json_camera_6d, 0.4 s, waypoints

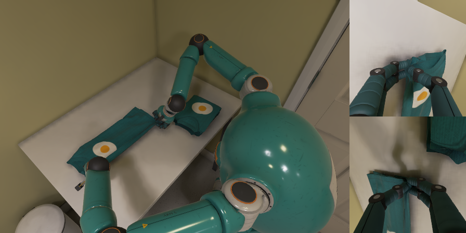R -82 26 1103, -39 34 86, 67 74 1, 0, tips 0 -6 143, 12 7 144, -12 8 145. L -338 241 908, -40 33 86, -66 -75 -2, 0, tips 0 7 143, 12 -6 145, -12 -7 145. Base. Camera 1646, 1 -66 -75
{"right": {"position": [-0.082, 0.026, 1.103], "rotation": [0.637, -0.577, 0.511, 0.668, 0.744, 0.008], "gripper": 0.000, "thumb": [0.000, -0.006, 0.143], "index": [0.012, 0.007, 0.144], "middle": [-0.012, 0.008, 0.145]}, "left": {"position": [-0.338, 0.241, 0.908], "rotation": [-0.634, 0.576, -0.516, -0.663, -0.748, -0.020], "gripper": 0.000, "thumb": [0.000, 0.007, 0.143], "index": [0.012, -0.006, 0.145], "middle": [-0.012, -0.007, 0.145]}, "base": [0.000, 0.000, 0.000]}

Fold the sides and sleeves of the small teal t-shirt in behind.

{"right": {"position": [-0.081, 0.027, 1.103], "rotation": [0.638, -0.576, 0.511, 0.671, 0.741, -0.002], "gripper": 0.001, "thumb": [0.000, 0.012, 0.132], "index": [0.012, -0.006, 0.138], "middle": [-0.012, -0.007, 0.138]}, "left": {"position": [-0.333, 0.245, 0.906], "rotation": [-0.634, 0.579, -0.513, -0.670, -0.742, -0.009], "gripper": 0.000, "thumb": [0.000, -0.012, 0.133], "index": [0.012, 0.008, 0.138], "middle": [-0.012, 0.008, 0.138]}, "base": [0.000, 0.000, 0.000]}
